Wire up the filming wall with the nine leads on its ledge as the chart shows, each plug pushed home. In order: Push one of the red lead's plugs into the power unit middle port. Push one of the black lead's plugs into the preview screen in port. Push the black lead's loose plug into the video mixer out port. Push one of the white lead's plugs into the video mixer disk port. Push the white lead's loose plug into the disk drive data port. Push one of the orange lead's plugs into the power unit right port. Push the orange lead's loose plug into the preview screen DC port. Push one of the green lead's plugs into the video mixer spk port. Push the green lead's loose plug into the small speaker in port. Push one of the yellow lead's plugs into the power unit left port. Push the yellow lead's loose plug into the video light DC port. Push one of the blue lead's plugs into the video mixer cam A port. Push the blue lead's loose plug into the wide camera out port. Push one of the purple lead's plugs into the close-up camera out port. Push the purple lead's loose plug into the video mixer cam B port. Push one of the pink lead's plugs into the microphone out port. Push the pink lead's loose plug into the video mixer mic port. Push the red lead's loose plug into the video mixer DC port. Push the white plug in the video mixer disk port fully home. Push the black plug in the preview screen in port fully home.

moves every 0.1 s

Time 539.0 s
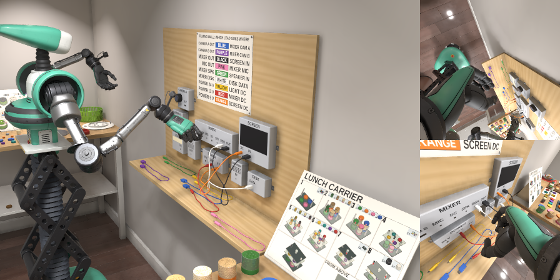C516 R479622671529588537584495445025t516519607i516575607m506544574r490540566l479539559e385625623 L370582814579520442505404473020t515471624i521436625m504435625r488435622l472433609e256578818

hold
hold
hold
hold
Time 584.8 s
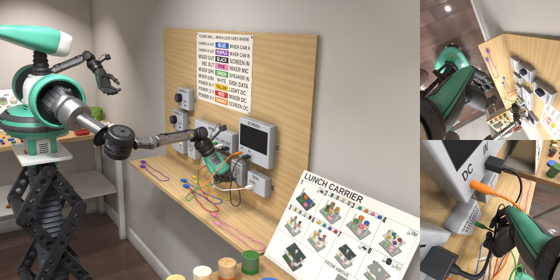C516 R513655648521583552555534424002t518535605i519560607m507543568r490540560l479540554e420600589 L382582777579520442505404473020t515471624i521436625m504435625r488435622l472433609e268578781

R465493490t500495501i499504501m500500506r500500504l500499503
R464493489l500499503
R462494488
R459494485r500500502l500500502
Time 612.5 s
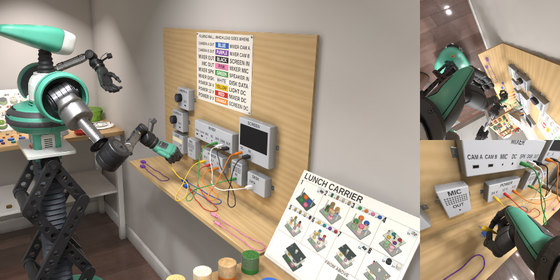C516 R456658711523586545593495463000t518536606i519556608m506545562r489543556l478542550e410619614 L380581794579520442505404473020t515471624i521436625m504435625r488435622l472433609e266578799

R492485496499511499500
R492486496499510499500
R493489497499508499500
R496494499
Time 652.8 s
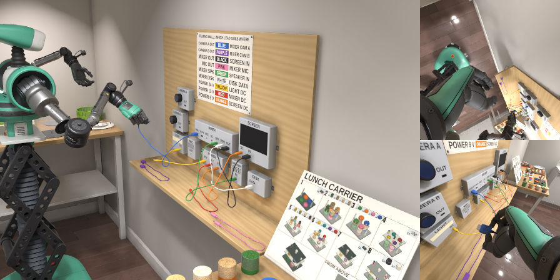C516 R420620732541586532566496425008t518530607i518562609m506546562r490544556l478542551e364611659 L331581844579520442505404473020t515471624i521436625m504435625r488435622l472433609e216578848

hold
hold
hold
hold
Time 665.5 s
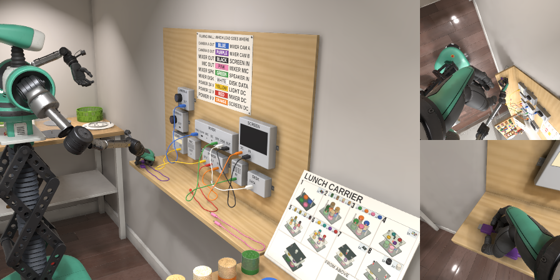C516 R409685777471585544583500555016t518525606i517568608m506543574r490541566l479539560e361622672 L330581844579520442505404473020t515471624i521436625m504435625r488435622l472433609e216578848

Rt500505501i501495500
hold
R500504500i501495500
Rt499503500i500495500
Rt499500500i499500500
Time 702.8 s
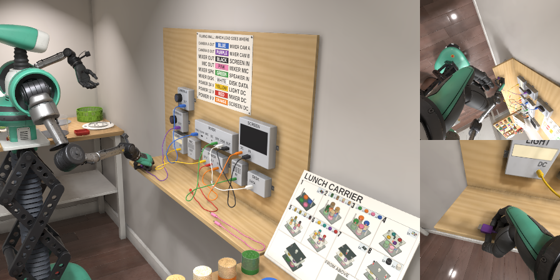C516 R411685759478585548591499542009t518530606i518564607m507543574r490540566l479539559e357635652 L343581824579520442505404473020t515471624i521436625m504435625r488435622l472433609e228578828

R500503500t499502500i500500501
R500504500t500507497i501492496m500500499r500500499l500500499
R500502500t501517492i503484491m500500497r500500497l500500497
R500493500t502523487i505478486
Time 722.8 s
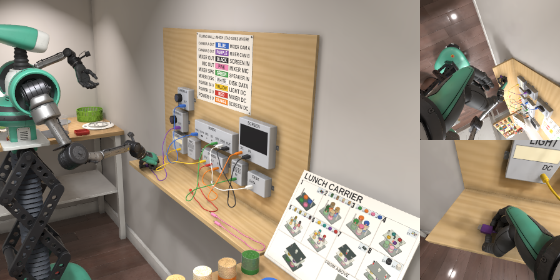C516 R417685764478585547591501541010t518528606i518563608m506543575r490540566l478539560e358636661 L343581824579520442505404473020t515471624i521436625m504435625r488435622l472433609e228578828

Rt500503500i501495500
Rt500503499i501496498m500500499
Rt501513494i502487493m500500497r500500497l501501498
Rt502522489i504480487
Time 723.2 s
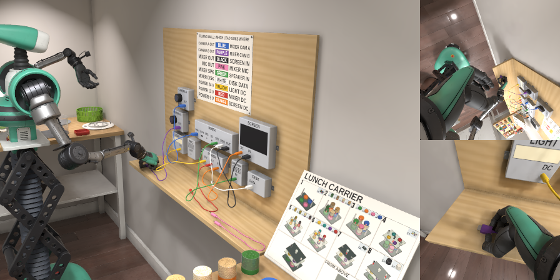C516 R417685764478585547591501541008t518530606i518562607m506543573r490540565l479539559e358636661 L343581824579520442505404473020t515471624i521436625m504435625r488435622l472433609e228578828

R499501500t502524487i505477485m500500497r500500497l501500497
R499493500m500500497r500500497l500500498
R500483500i505477485m500500497r500500497l500500498
R501473500t502522487i505479486m500500497r500500497l500500498
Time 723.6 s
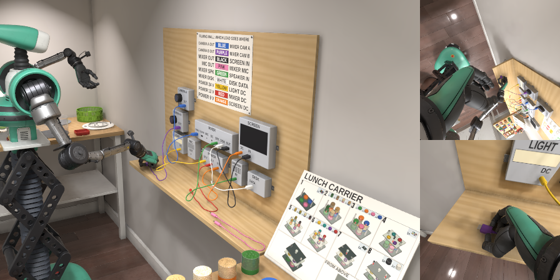C516 R417682764478586547591501541007t519530607i518561608m506543569r490540561l479540556e358636660 L343582824579520442505404473020t515471624i521436625m504435625r488435622l472433609e228578828

R500471500t501518490i504482489m500500497r500500497l501501498e506495494
R500480500t500513493i503486492m500500497l501501498e505496496
Rt499511494i503488493m500500497r500501497l500501498e503498498
Rm500500497l500500498
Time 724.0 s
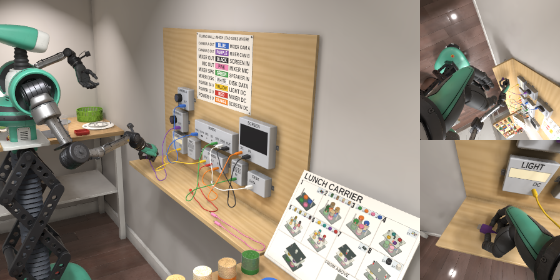C516 R417674764478586547591501541007t519530607i519562608m506544566r490540558l479541553e360635659 L343581824579520442505404473020t515471624i521436625m504435625r488435622l472433609e228578828

Rl500500498
Rm500501498r499501499l500501498
hold
R495494497500504500500
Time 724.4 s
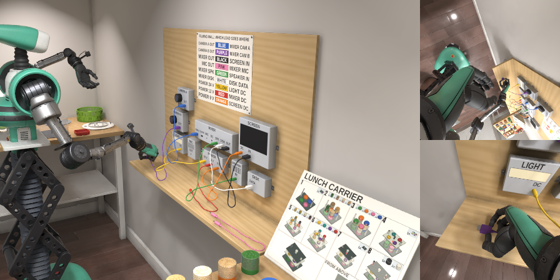C516 R417674764478585547591501541008t519531607i520562609m506544563r490541556l478542551e360635659 L343581824579520442505404473020t515471624i521436625m504435625r488435622l472433609e228578828

R489485492500509500500i500488493m500501500r500502499
R489472488501514500500
R494461488501517500500t501513494i502485492
R502457486500519500500t501516492i504483490
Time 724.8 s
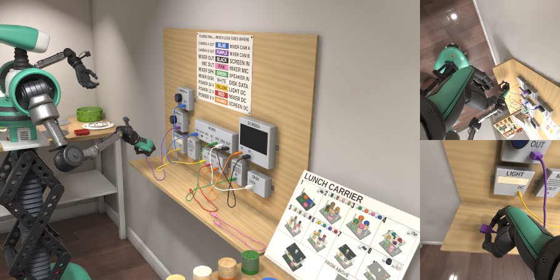C516 R414664759487585551597501524008t519531607i520562609m506545563r490543556l478542550e354637656 L343581824579520442505404473020t515471624i521436625m504435625r488435622l472433609e228578828

R509460483499520500500t501518490i502481488
R516466478499520500500t502520488i502480486
R521471474500519500500t502523487i505478485
R525476469500519500500t502524486i505477484
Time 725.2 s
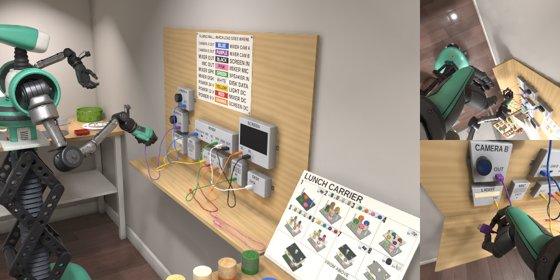C516 R421649751502585552600500496008t520530607i518561608m506545563r490543556l478542550e353638658 L343582824579520442505404473020t515471624i521436625m504435625r488435622l472433609e228578828

R528481466500519499500e506496499
R530483464499519499500t501524485
R532484463499520500500t501522487i505479486
R532485462499520500500t501518490i504482489m500500499
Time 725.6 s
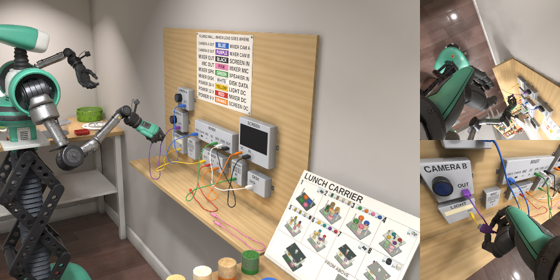C516 R434641736517586549595500468008t520530607i518561608m506545563r490543556l478542550e356637658 L343581824579520442505404473020t515471624i521436625m504435625r488435622l472433609e228578828

R531485463500519500500t501521488i505480487
R531485463500519500500t501523486i505478485e513493502
R531485463499520500500t501522487i505479486e515491503
R531485463499520499500t500520489i504481488e516491505
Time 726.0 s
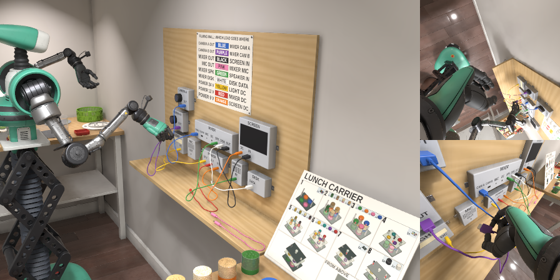C516 R448635720530586542582500443008t520530607i518561608m506545562r490543556l478542550e361634659 L343581824579520442505404473020t515471624i521436625m504435625r488435622l472433609e228578828

R531485463499520499500t500516491i503484490e517490506
R532486464499519500500t500518490i504482489
R533485465499519500500t501522487i502478486
R534490474499516500500t501517491i500482490
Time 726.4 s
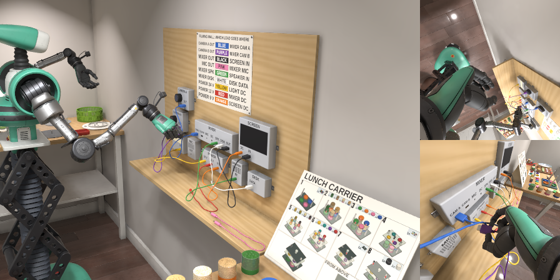C516 R463629705540586531563499422008t518531607i519562609m506545562r490543556l478542550e369629663 L343581824579520442505404473020t515471624i521436625m504435625r488435622l472433609e228578828

R535498487500512500500t501513493i502486492r500501499
R533504500500507500500t501514493i502485492r500500499
R528508509t501516492i502483490
R518506510t502518490i502481488
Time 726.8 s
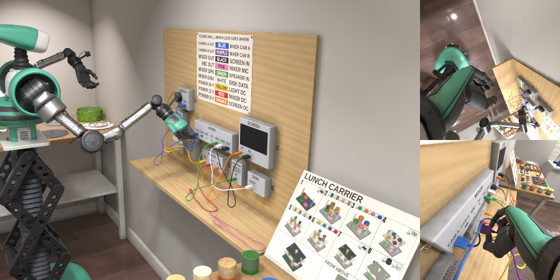C516 R475630702543586526553499415008t517531607i519562609m506545562r490543555l478542550e376623670 L343581824579520442505404473020t515471624i521436625m504435625r488435622l472433609e228578828

R508503505t503521488i503479486m500500501
R501500502500500499500t502520489i501480487
Rt502515492i502483490m500500499
R500500500t502512494i502486492m500500499
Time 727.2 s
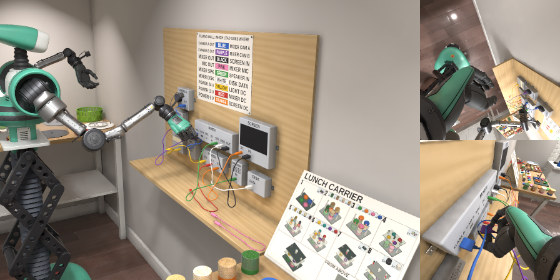C516 R478631704544586526553499415008t517531607i518562609m506545562r490543555l478542550e377622671 L343581824579520442505404473020t515471624i521436625m504435625r488435622l472433609e228578828

hold
Rm500500501
hold
hold
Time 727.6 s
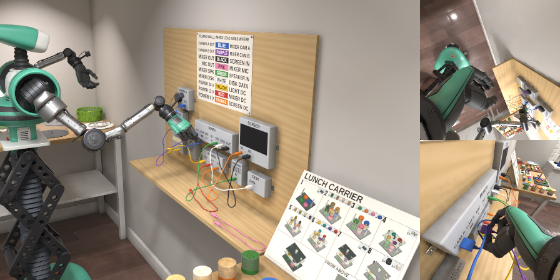C516 R479631704544586526553498415008t517531607i518562609m506545562r490543555l478542550e377622671 L343581824579520442505404473020t515471624i521436625m504435625r488435622l472433609e228578828

R503500501501499499500
R505500502501497499500
R506500502502496500500
R507499502502496500500t502515492i503484490r500500501
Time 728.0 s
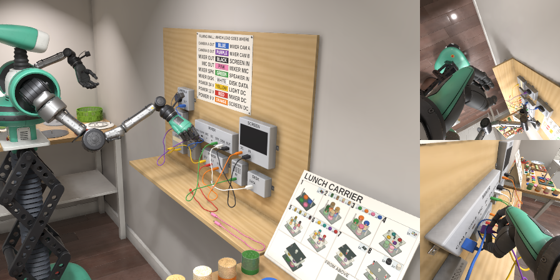C516 R480631705543585529556500417008t516531607i518562609m506545563r490543555l478542550e377622671 L343581824579520442505404473020t515471624i521436625m504435625r488435622l472433609e228578828

R507499503502497499500t503518490i504482488
R507499503501497499500t503520489i504479487
R507500503t504522487i505478485
R507500503t505524485i506476483
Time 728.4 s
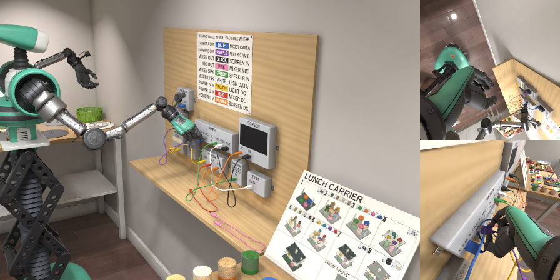C516 R483631706543584533560501420008t515531607i518562610m506545563r490543556l478542550e378621671 L343581824579520442505404473020t515471624i521436625m504435625r488435622l472433609e228578828

Rt505525484i505475481
hold
R502501502
hold
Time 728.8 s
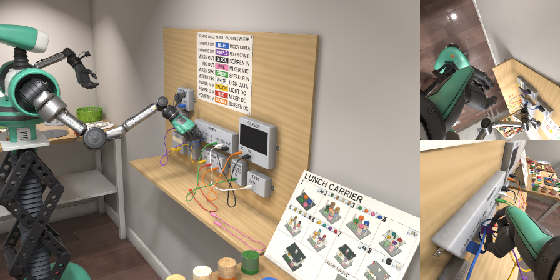C516 R483631706543584533560500420008t515531607i518562610m506545563r490543556l478542550e378621671 L342581823579520442505404473020t515471624i521436625m504435625r488435622l472433609e228578828

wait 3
R501501501
R500501502
R500501501
R500499500
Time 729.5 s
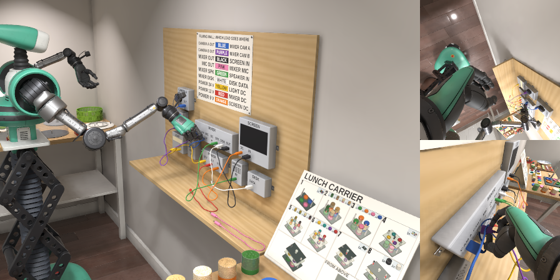C516 R483631707543584533560500420008t515531607i519562610m506545563r490543556l478542550e378621671 L343581824579520442505404473020t515471624i521436625m504435625r488435622l472433609e228578828

R501499500
R501500500
R501500499
R501500498
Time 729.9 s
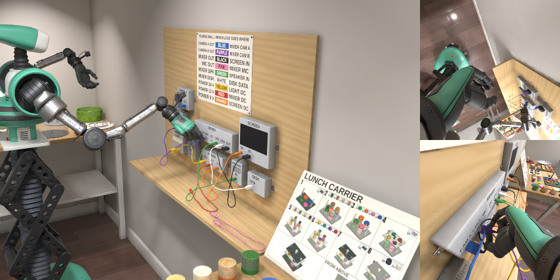C516 R483630706543584533560501420008t515531607i519562610m506545563r490543556l478542550e378621671 L343581824579520442505404473020t515471624i521436625m504435625r488435622l472433609e228578828

R500501499
R500502499
hold
R502501500
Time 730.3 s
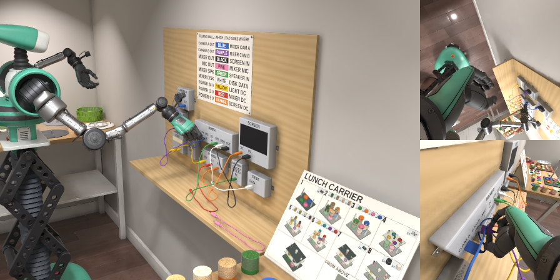C516 R483631706543584533560501420008t516531607i519562610m506545563r490543556l478542550e377621671 L343581824579520442505404473020t515471624i521436625m504435625r488435622l472433609e228578828

R502500501
hold
R501501500
R502501500
hold
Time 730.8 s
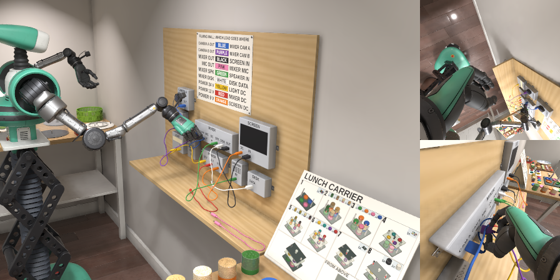C516 R483631706543584533560501420008t515531607i519562610m506545563r490543556l478542550e378621671 L343581824579520442505404473020t515471624i521436625m504435625r488435622l472433609e228578828

R501500501
R502500501
R501501500
R499502500
R500501501
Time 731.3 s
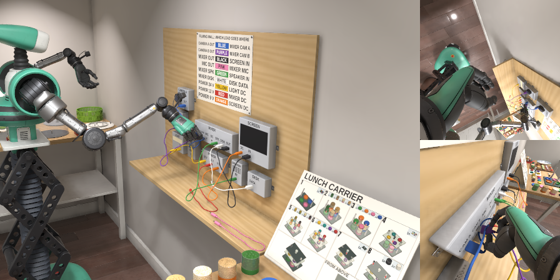C516 R483631706543584533560500420008t515531607i519562610m506545563r490543556l478542550e377621671 L343581824579520442505404473020t515471624i521436625m504435625r488435622l472433609e228578828

R500500502
R499500501
R499500502
R501500502
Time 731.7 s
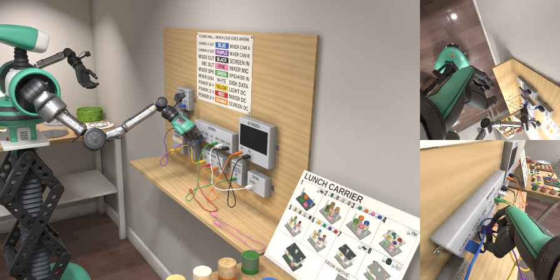C516 R482631706543584533560500420008t516531607i519562610m506545563r490543556l478542550e377621671 L343581824579520442505404473020t515471624i521436625m504435625r488435622l472433609e228578828

hold
R501501501
R501500501
R501500502
hold
R502500501
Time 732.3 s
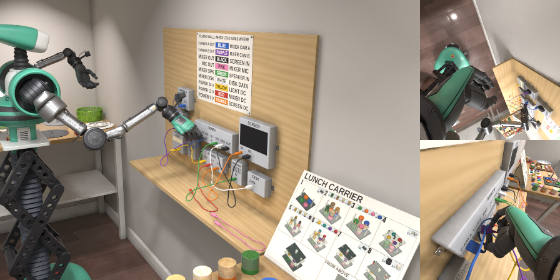C516 R483631707543584533560500420007t515531607i519562610m506545563r490543556l478542550e378621671 L343581824579520442505404473020t515471624i521436625m504435625r488435622l472433609e228578828

hold
R501501502
R501501502
R500500501
R500499501
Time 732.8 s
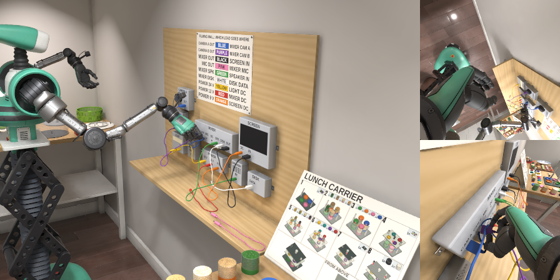C516 R483631707543584533560500420007t515531607i519562610m506545563r490543556l478542550e378621672 L343581824579520442505404473020t515471624i521436625m504435625r488435622l472433609e228578828

R500499501
R499498500
hold
R501499501
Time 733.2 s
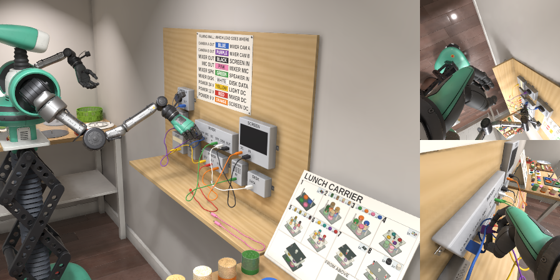C516 R482630706543584533560500420007t515531607i519562610m506545563r490543556l478542550e377621671 L343581824579520442505404473020t515471624i521436625m504435625r488435622l472433609e228578828

R502500502
R502500501
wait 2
R500499500
R501498499
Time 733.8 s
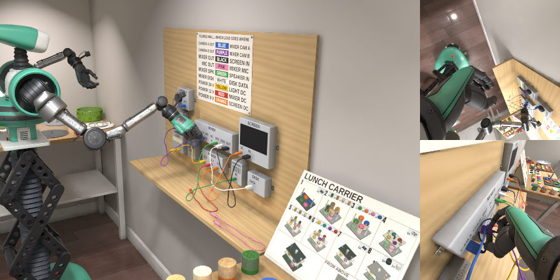C516 R483630706543584533560500420007t515531607i519562610m506545563r490543556l478542550e378621672 L343581824579520442505404473020t515471624i521436625m504435625r488435622l472433609e228578828

R501499498
R501500498
R501500498
R501499499
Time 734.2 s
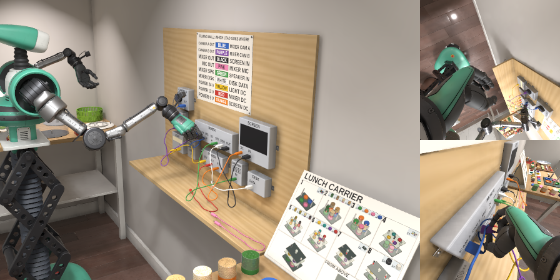C516 R483630706543584533560500420008t516531607i519562610m506545563r490543556l478542550e378621671 L343581824579520442505404473020t515471624i521436625m504435625r488435622l472433609e228578828

R502500500
hold
R501501501
hold
R501502500
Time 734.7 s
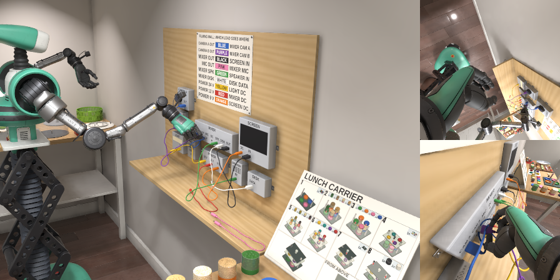C516 R483630706543584533560500420008t516531607i519562610m506545563r490543556l478542550e378621671 L343581824579520442505404473020t515471624i521436625m504435625r488435622l472433609e228578828

R500503499
R501502500
Rt504524486i504476483
R502500501t504519489i503479487m500500499r499501499
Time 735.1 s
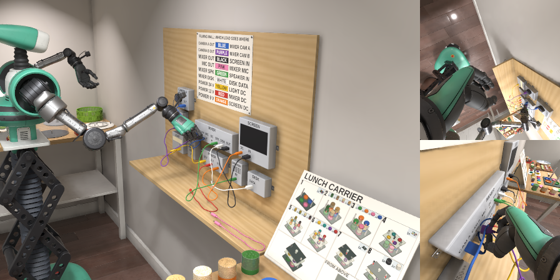C516 R483631706543584532560501420008t516531607i519562610m506545563r490543556l478542550e378621671 L343581824579520442505404473020t515471624i521436625m504435625r488435622l472433609e228578828

R502500501t504517490i503481488
Rt504520488i503479486r500500499
R502500501t504522487i504477484
R501501500t505524485i505475482m500500501
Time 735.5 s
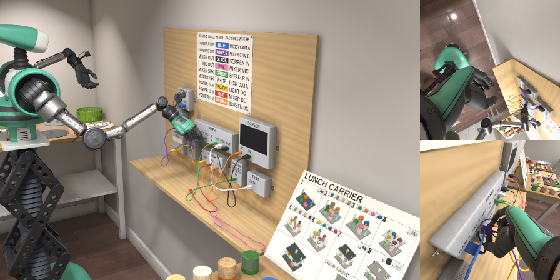C516 R483631706543584532560500420008t516531607i519562610m506545562r490544555l478542550e378621671 L342581824579520442505404473020t515471624i521436625m504435625r488435622l472433609e228578828

R500502500t505525484i505474481
hold
R499502500
Rt504524486i505476483
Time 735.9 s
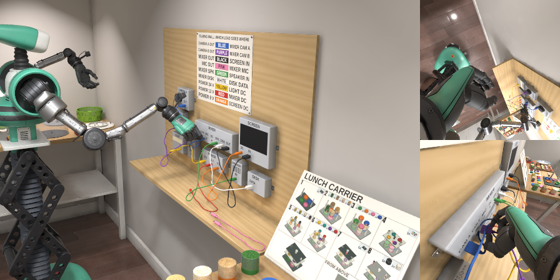C516 R483631706543584533560500420008t516531607i518562610m506545563r490543555l478542550e377621671 L343581824579520442505404473020t515471624i521436625m504435625r488435622l472433609e228578828

R501501500t504524485i505475482
R502501501t504521488i505478486m500500499
Rt503516491i503482489r500501499l500501499
Rt503514493i503484491l500501500
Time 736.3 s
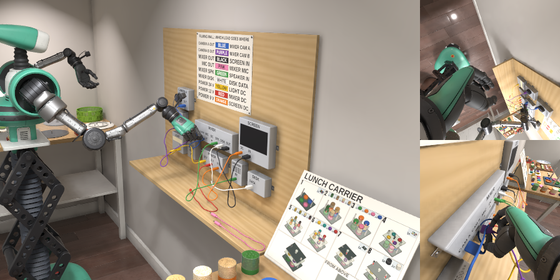C516 R483631706543584532560501420008t516531607i518562610m506545562r490544555l478542550e377621671 L343581824579520442505404473020t515471624i521436625m504435625r488435622l472433609e228578828

R502500501t503517491i504482489
R502499501t503519489i502480487r500499501l500499501
Rt503521488i503478485m500500501
R500501501t504524486i505476484
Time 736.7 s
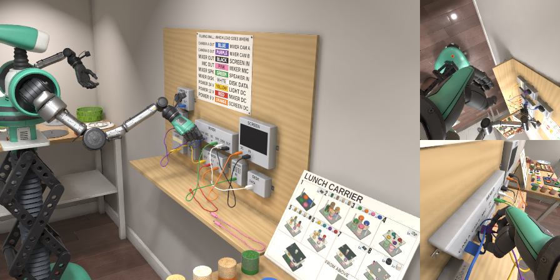C516 R483631706543584532560501420008t516531607i519561610m506545562r490543555l478542550e377621671 L343581824579520442505404473020t515471624i521436625m504435625r488435622l472433609e228578828

R499501502t505526484i505475481
Rl501500500
R499501501t504522487i504478485
R499501501t504521488
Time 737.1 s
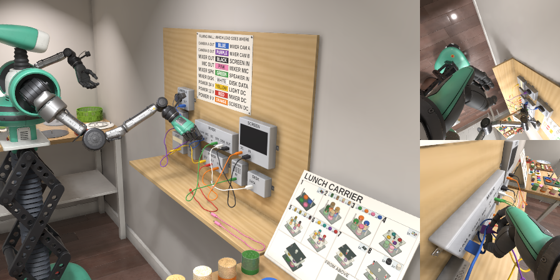C516 R483631706543584533560501420008t516531607i518561610m506545563r490543556l478542551e377622671 L343581824579520442505404473020t515471624i521436625m504435625r488435622l472433609e228578828

R500501502t504523486i505477484
R501500502t504525484i505475481
hold
R501500502
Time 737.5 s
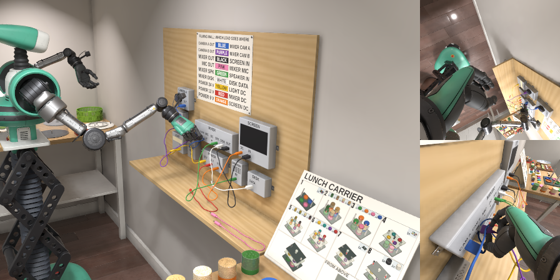C516 R483631706543584533560501420007t517531607i518561610m506545563r490543556l478542551e377622671 L343581824579520442505404473020t515471624i521436625m504435625r488435622l472433609e228578828

R502500501
R502499501
R501499502
hold
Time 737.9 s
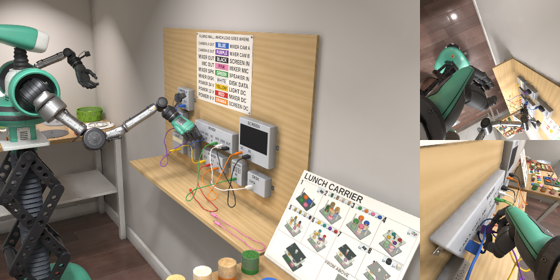C516 R483631706543584533560501420007t516531607i518562610m506545563r490543556l478542551e377621672 L343581823579520442505404473020t515471624i521436625m504435625r488435622l472433609e228578828

R500499502
hold
R499499502
R498499502
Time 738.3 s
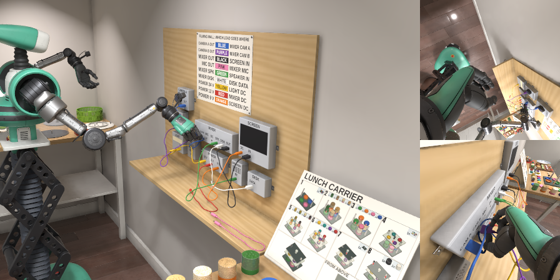C516 R482631707543584533560501420007t516531607i518562610m506545563r490543556l478542551e377622672 L343581824579520442505404473020t515471624i521436625m504435625r488435622l472433609e228578828

R499498502
R501499502
hold
R501500501
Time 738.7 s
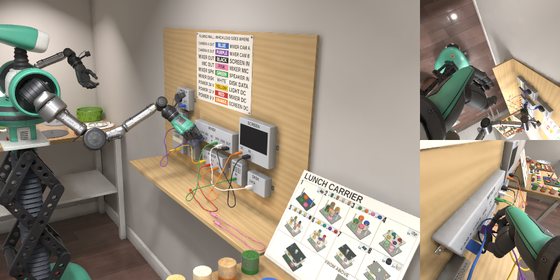C516 R482631707543584533560501420008t516531607i518562610m506545563r490543556l478542551e377622672 L343581824579520442505404473020t515471624i521436625m504435625r488435622l472433609e228578828

R502500501
hold
R501499502
hold
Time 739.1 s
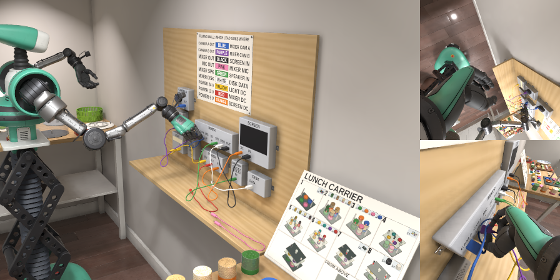C516 R482631707543584533560501420008t516531607i518562610m506545563r490543556l478542551e377621672 L343581824579520442505404473020t515471624i521436625m504435625r488435622l472433609e228578828

R502500501
R503500501
hold
R503500502
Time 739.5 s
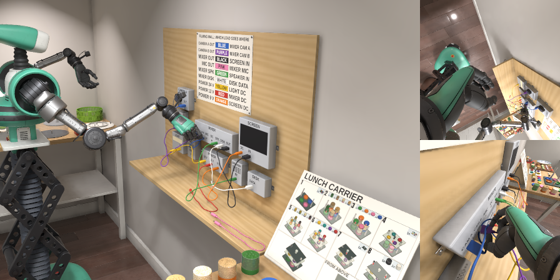C516 R483631707543584533560501420008t516531607i518562610m506545563r490543556l478542551e378621672 L342581824579520442505404473020t515471624i521436625m504435625r488435622l472433609e228578828

R503500502501501500500
R503500502501502500500
R503500502
R504500502
